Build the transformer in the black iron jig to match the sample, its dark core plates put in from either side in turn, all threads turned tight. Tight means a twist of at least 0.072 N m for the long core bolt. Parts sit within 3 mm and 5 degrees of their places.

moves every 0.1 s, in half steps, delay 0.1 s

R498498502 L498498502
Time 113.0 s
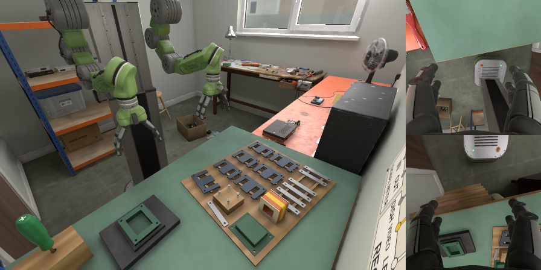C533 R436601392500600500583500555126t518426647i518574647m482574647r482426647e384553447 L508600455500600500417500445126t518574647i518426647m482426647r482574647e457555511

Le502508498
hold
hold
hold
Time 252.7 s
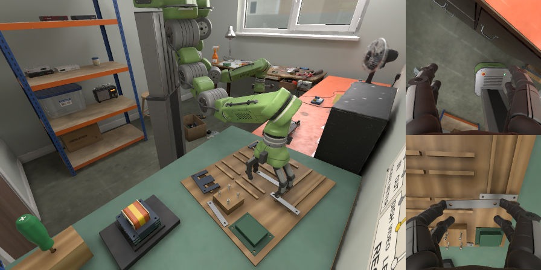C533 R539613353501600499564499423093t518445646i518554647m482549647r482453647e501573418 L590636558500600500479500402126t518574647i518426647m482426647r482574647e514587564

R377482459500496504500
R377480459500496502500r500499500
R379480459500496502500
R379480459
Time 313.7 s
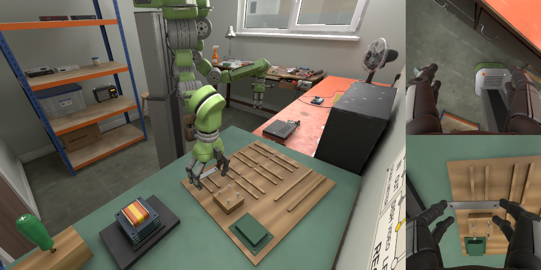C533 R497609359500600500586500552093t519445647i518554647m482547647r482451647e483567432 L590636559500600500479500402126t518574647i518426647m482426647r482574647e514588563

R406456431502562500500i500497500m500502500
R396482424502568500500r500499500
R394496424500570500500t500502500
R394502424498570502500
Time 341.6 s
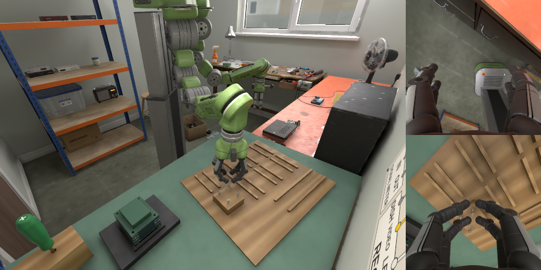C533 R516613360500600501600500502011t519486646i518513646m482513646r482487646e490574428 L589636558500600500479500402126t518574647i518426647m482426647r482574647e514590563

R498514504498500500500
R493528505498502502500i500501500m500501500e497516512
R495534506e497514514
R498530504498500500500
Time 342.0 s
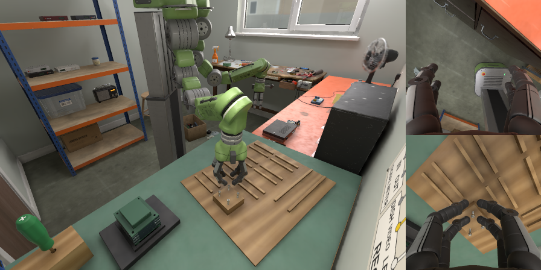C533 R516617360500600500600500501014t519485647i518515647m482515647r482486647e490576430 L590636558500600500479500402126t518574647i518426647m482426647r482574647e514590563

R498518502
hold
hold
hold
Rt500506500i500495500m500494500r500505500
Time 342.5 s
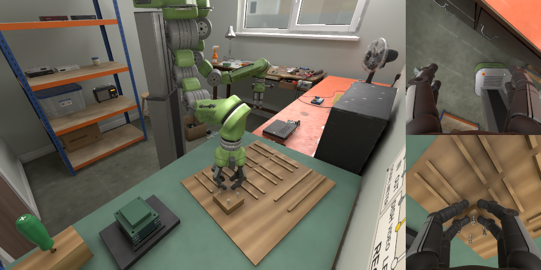C533 R516620360500600500600500501014t519485647i518515647m482515647r482485647e490578431 L590636558500600500479500402126t518574647i518426647m482426647r482574647e514590563

hold
Rt500506500i500495500m500494500r500505500
Rt500506500i500495500m500494500r500506500
Rt500505500i500495500m500494500r500505500
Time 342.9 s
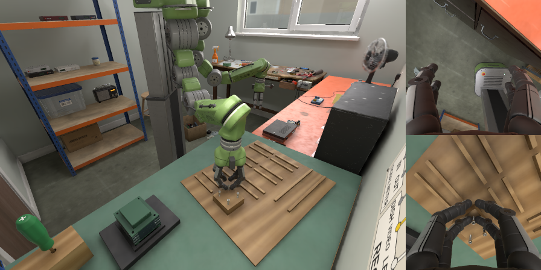C533 R516620360500600499600500501001t519492647i518509647m482509647r482491647e490578431 L590636558500600500479500402126t518574647i518426647m482426647r482574647e514590563

R498498504i500495500m500499500r500501500
R498496504t500503498i500495498m500494497r500506497
R498492504t500506496i500491495m500489494r500511494
R498482502t500503498i500496497m500493497r500506497
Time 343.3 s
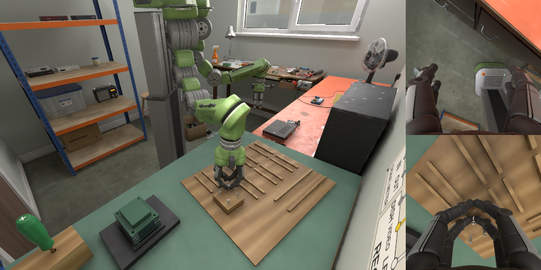C533 R516620361500600499600500501000t519494646i518507647m482507647r482492647e490578431 L590636558500600500479500402126t518574647i518426647m482426647r482574647e514590563

R498468502
R494454501t500502499
R486446501
R459448492
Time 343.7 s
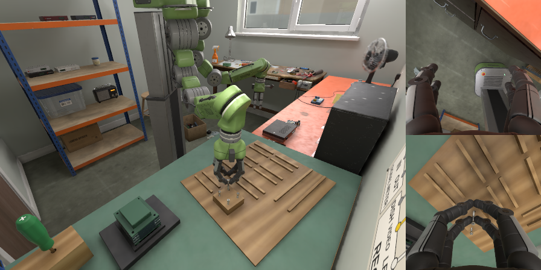C533 R515612361500600499600500501000t519494646i518507646m482507647r482491647e490575430 L590636558500600500479500402126t518574647i518426647m482426647r482574647e514590563

R419462483502498500500
R392476476502496500500
R380480473
R380478473500498500500
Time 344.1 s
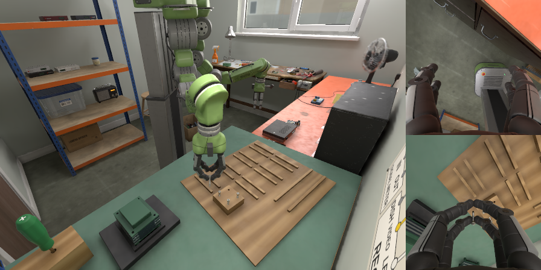C533 R494605356500600500600500503000t519494646i518507646m482507647r482491647e482567428 L590636559500600500479500402126t518574647i518426647m482426647r482574647e514590563

R382478473500498500500t500502499
R382478475500496502500
R380476475
R384478475500498502500i500497499
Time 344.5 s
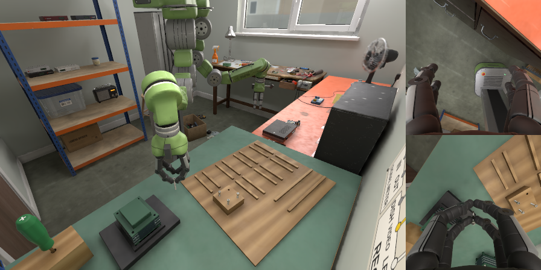C533 R471601350501600500600499505000t519494646i518507646m482507647r482491647e475563424 L590636558500600500479500402126t518574647i518426647m482426647r482574647e514590563

R390480476500498500500
R413492482500498500500e466462481 Le500502500
R449514489
R478522498i500496498
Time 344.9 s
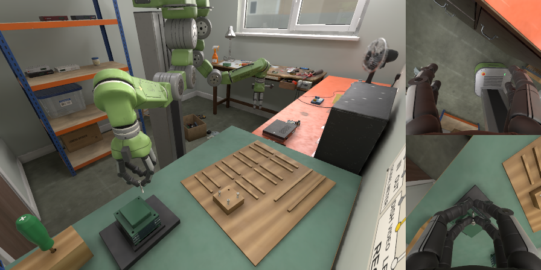C533 R450599346501600502600499507000t519494646i518507646m482507647r482491647e466556418 L589636558500600500479500402126t518574647i518426647m482426647r482574647e515591563

R494514501
R500502502498500502500
hold
hold
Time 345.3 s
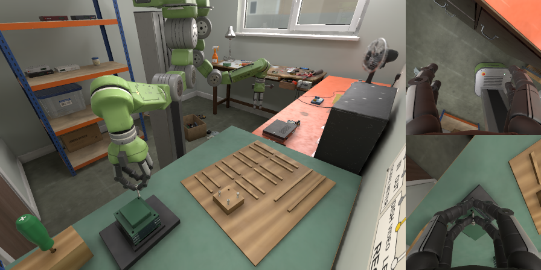C533 R449602345500600501600500507000t519494646i518507646m482507647r482491647e465557418 L590636559500600500479500402126t518574647i518426647m482426647r482574647e515591563

R494502499
R490508499i500497499
hold
hold
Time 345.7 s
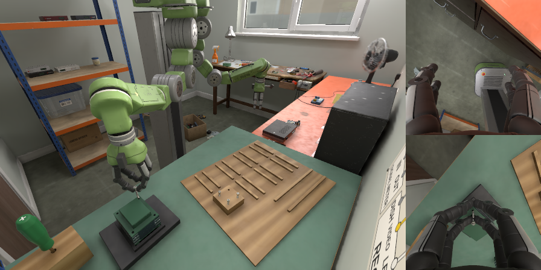C533 R448603345500600501600500507000t519494646i518507646m482507647r482491647e464558418 L590636558500600500479500402126t518574647i518426647m482426647r482574647e515591563

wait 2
R498500502
hold
R498502504
R498504504
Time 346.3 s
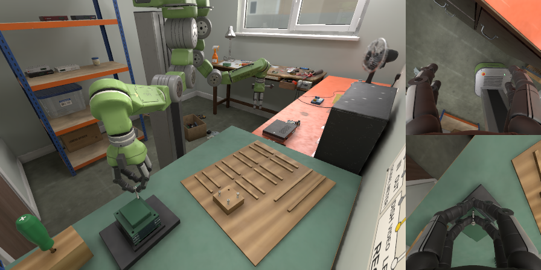C533 R448603345500600501600500507000t519494646i518507646m482507647r482491647e464558418 L590636558500600500479500402126t518574647i518426647m482426647r482574647e515591563

R498504502
R498504502
hold
hold
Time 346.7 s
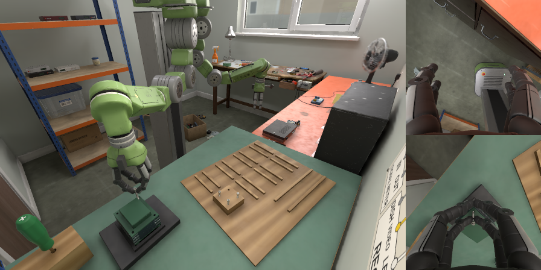C533 R448604345500600501600500507000t519494646i518507646m482507647r482491647e464559418 L590636558500600500479500402126t518574647i518426647m482426647r482574647e515591563

hold
R498510502
R498520502
R498524502
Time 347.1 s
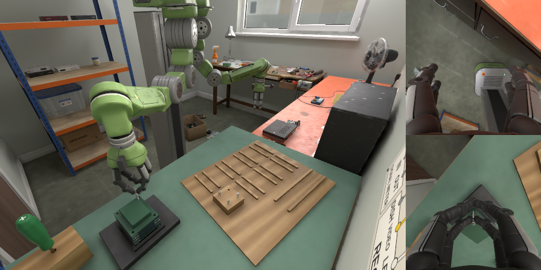C533 R448605345500600501600500507000t519494646i518507646m482507647r482491647e464560418 L590636558500600500479500402126t518574647i518426647m482426647r482574647e515591563

R498522502500500500500
R500514504m500495498
hold
Rr500502499
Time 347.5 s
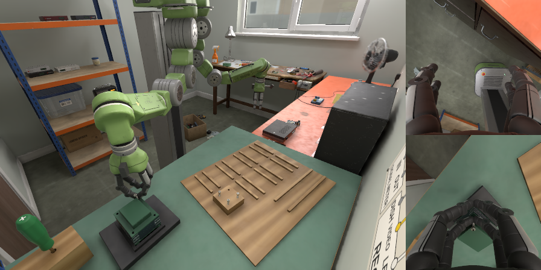C533 R448610345500600501600500507000t519494646i518507646m482505646r482494646e464562418 L590636559500600500479500402126t518574647i518426647m482426647r482574647e515591563

Ri500497499m500499499r500500499
Rm500500499r500499500
Rt500499500i500500499m500504500r500496501
Rt500494500i500504500m500509501r500492501
Rt500492500i500507500m500512501r500489501
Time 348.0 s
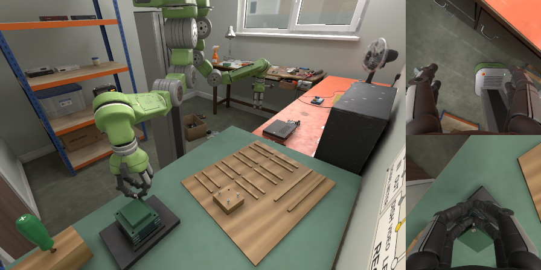C533 R448610345500600501600500507000t519493646i518508646m482507646r482492646e464562418 L590636558500600500479500402126t518574647i518426647m482426647r482574647e515591563

Rt500493501m500509501
Rr500496501
Rt500498500m500501500
hold
Rm500499500r500501500
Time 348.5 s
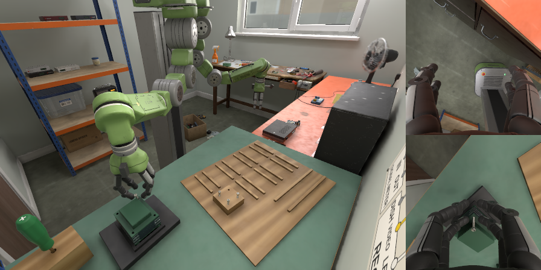C533 R448610345500600501600500507014t519485647i518514646m482517647r482483647e464562418 L590636558500600500479500402126t518574647i518426647m482426647r482574647e515591563

R498500502
hold
R498496502m500499500r500501500
R498482502
R500468502
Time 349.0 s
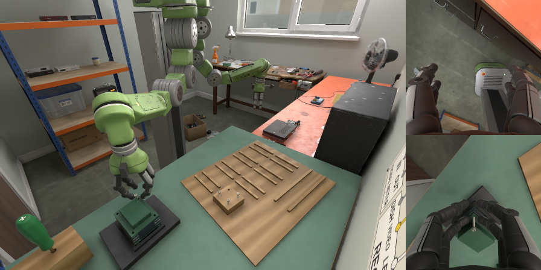C533 R447610345500600501600500507014t519485646i518514646m482516647r482484647e464562418 L590636558500600500479500402126t518574647i518426647m482426647r482574647e515591563

R500464502
R498468502
R498480502
hold
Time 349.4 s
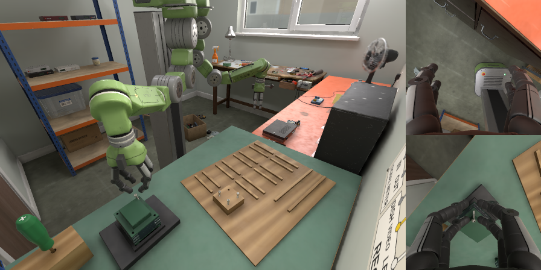C533 R447603345500600500600500507014t519485646i518514646m482515647r482485647e464559418 L590636559500600500479500402126t518574647i518426647m482426647r482574647e515591563

hold
Rt500497500i500504500m500503500r500497500
Rt500491500i500509500m500509500r500492500
Rt500486500i500514500m500514500r500486500
Rt500484500i500517500m500517500r500483500
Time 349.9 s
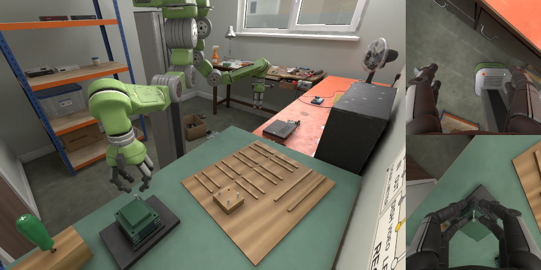C533 R447603345500600501600500507025t519479647i518520646m482520647r482480647e464558417 L590636558500600500479500402126t518574647i518426647m482426647r482574647e515591563

Rt500483500i500518500m500518500r500482500
Rt500483500i500519500m500518500r500482500
Rt500483500i500519500m500518500r500482500
Rt500483500i500519500m500518500r500481500
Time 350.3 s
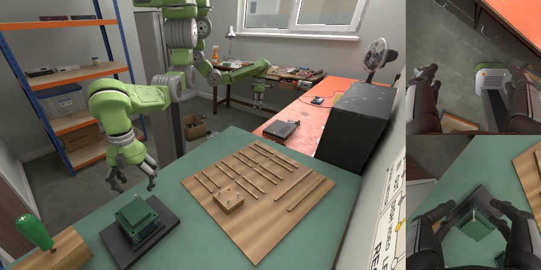C533 R447603345500600501600500507069t519457647i518542647m482542647r482458647e464558417 L590636558500600500479500402126t518574647i518426647m482426647r482574647e515591563

Rt500486500i500515500m500515500r500485500
Rt500492500r500491499
hold
Ri500501500
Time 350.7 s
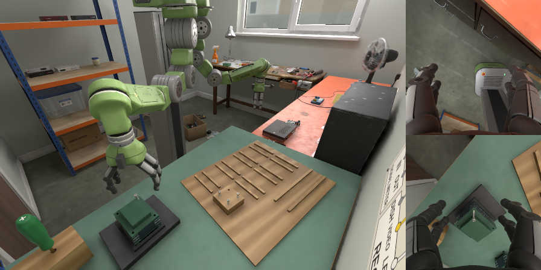C533 R447603345500600501600500507102t519441647i518559647m482559647r482441647e464558417 L590636558500600500479500402126t518574647i518426647m482426647r482574647e515591563

hold
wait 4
R500496502500502500500
R501494494500512500500
R501490484500524500500
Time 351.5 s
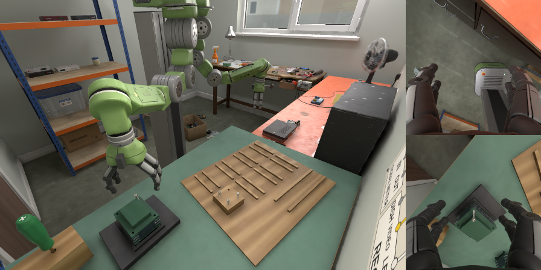C533 R448602344500600501600500503103t519441647i518559647m482559647r482441646e464558417 L590636559500600500479500402126t518574647i518426647m482426647r482574647e515591563

R503492472500542500500
R505496462500556500500
R506498456498562500500
R506498456498564500500
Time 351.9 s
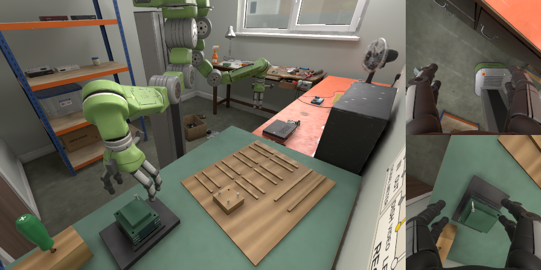C533 R449602336500600501594500466103t519441647i518559647m482559647r482441646e464557409 L590636558500600500479500402126t518574647i518426647m482426647r482574647e515591563

R506498458498564500500
R505502462498558502500
R502522476498536500500
R501542492498516500500
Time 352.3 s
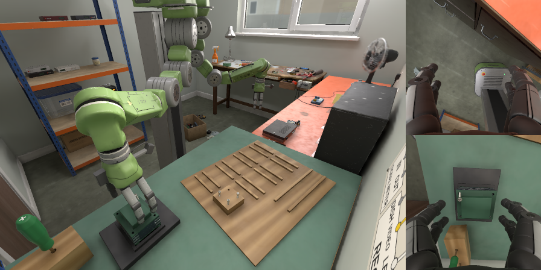C533 R450604328501600502574501432103t519441647i518559647m482559647r482441646e463557402 L590636558500600500479500402126t518574647i518426647m482426647r482574647e515591564

R498548500
R500540502
R500522502
R500508504498500500500
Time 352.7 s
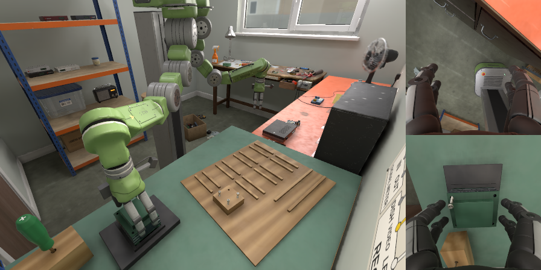C533 R450612328500600501572500431103t519441647i518559647m482559647r482441646e464560402 L590636558500600500479500402126t518574647i518426647m482426647r482574647e515591564

hold
hold
Rt500503500i500498500m500498500r500503500
R498498502t500506500i500495500m500496500r500505500
Rt500505500r500506500
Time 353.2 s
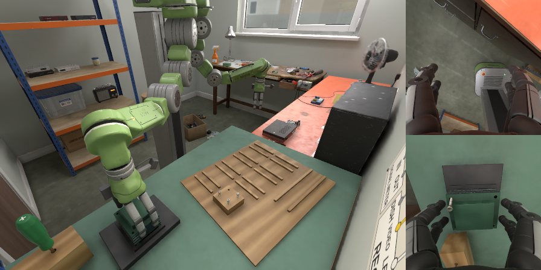C533 R450613328500600500572500431102t519441647i518559647m482559647r482441646e464562403 L590636558500600500479500402126t518574647i518426647m482426647r482574647e515591564

Ri500495500m500496500r500505500
Rt500497500i500496500m500496500
Rt500498500i500498500m500499500
Rt500503501i500492501m500493501r500509501
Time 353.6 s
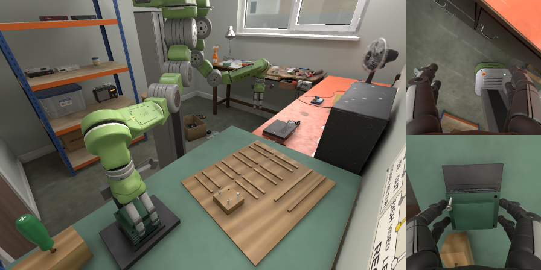C533 R450613328500600500572500431094t519444647i518555646m482556647r482446646e464561403 L590636558500600500479500402126t518574647i518426647m482426647r482574647e515591563

Rt500506501i500491501m500491501r500511501
Rt500505500
hold
Ri500491501
R498504502
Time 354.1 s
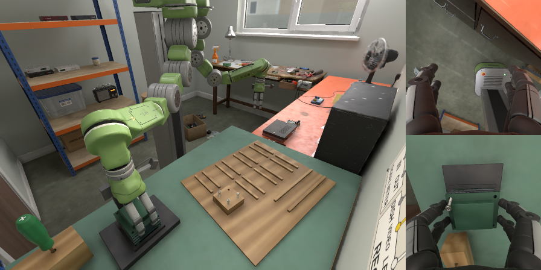C533 R450613328500600500572500431092t519445647i518554647m482555647r482447647e464561403 L590636558500600500479500402126t518574647i518426647m482426647r482574647e515591563

R498512502
R498516504
R500522504
R500526504
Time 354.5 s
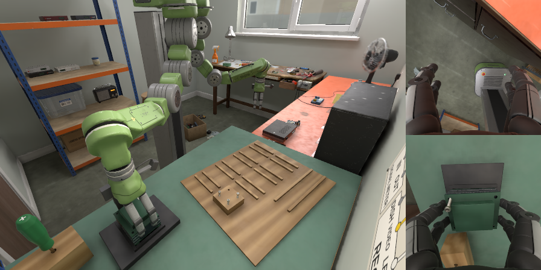C533 R450615328500600500572500430092t519445647i518554647m482554647r482447646e464562403 L590636559500600500479500402126t518574647i518426647m482426647r482574647e515591563

R498524502
R498524504
R500522504
R500522504
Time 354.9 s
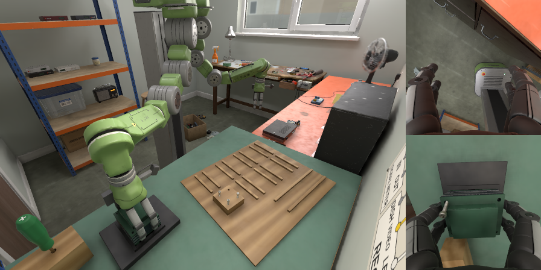C533 R450618327500600500572500431092t519445647i518554647m482554647r482447646e464563403 L590636558500600500479500402126t518574647i518426647m482426647r482574647e515591563

R500522504
hold
R500510504
hold
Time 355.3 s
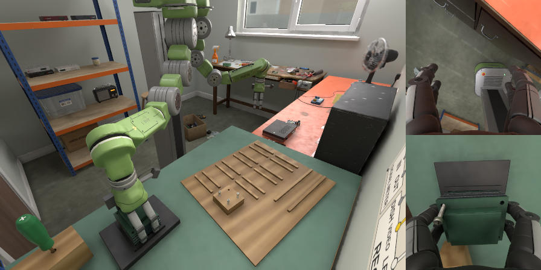C533 R450620327500600500572500430092t519445647i518554647m482554647r482447646e464564403 L590636559500600500479500402126t518574647i518426647m482426647r482574647e515591563

hold
Rt500503500i500493500m500494500r500507500
Rt500501500i500498500m500498500r500503500
Rt500499500i500501500m500501500r500499500
Rt500499500i500501500m500501500
Rt500498500i500502500m500502500r500498500
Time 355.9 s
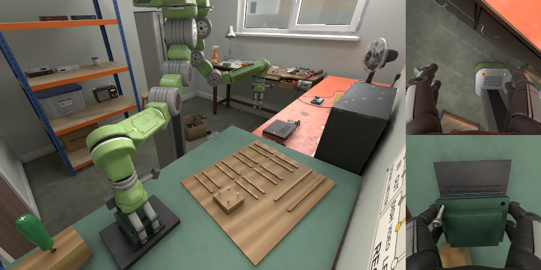C533 R450621328500600500572500430095t519445647i518555647m482556647r482445646e464565403 L590636558500600500479500402126t518574647i518426647m482426647r482574647e515591563

Rt500497500i500502500m500502500r500498500
Rt500496500i500503500m500504500r500497500
hold
Rm500502500r500497500
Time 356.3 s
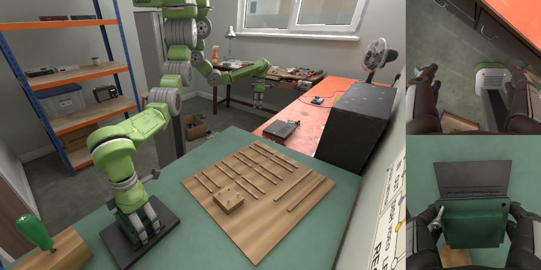C533 R450621328500600500572500431101t519441647i518558647m482559647r482443646e464565403 L590636558500600500479500402126t518574647i518426647m482426647r482574647e515591563

Ri500501500m500499500
R498494502i500501500m500499500
R498474502m500500499
R500448504m500501500
R500420504m500501500
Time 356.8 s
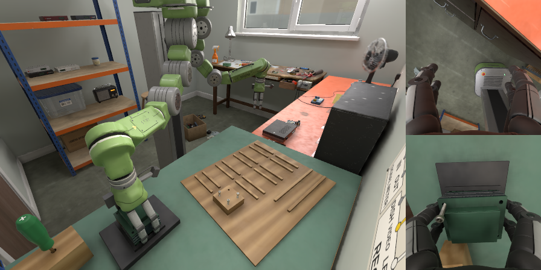C533 R450616328500600500572500431103t519440647i518559647m482559646r482441646e464563403 L590636558500600500479500402126t518574647i518426647m482426647r482574647e515591563

R498406504500494500500
R498428502500472500500
R498464502502446500500
R500488502502434500500e500472498 Le500502500
